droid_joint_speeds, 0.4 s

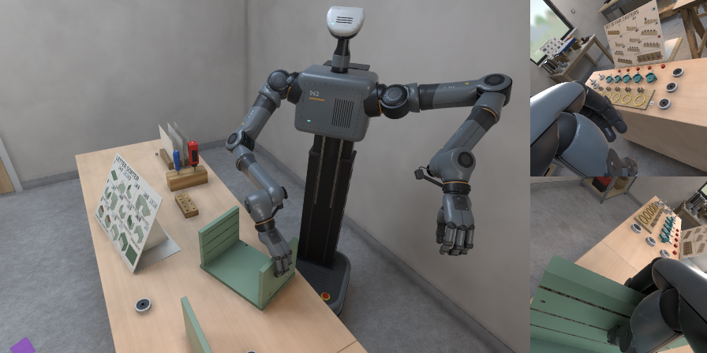R joints 38 26 -48 83 53 -53 -12, 605 -7 122, -1 1 -100, 53 84 1, 10, tips 13 34 123, 24 58 124, 6 64 125, -15 69 121. L joints 48 110 -71 125 44 -38 78, 547 422 332, 12 3 -99, -96 -25 -12, 31, tips 17 -23 124, 26 -71 124, 6 -70 124, -15 -70 121. Torso joints 757. Base. Camera 1332 211 933, -79 -31 -53, -38 92 3

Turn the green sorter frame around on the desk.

[-0.05, -0.12, 0.08, -0.14, -0.59, 0.03, 0.75, 1.00, 0.004, 0.000, -0.002, 0.000, 0.000, 0.000, 0.000, 0.000, 0.000, 0.000, 0.000, 0.000, 0.00, 0.00, 0.00, 0.00, 0.00, 0.00, 0.00, 0.68, 0.000, 0.000, 0.000, 0.000, 0.000, 0.000, 0.000, 0.000, 0.000, 0.000, 0.000, 0.000, 0.000, 0.000, 0.000, 0.000]
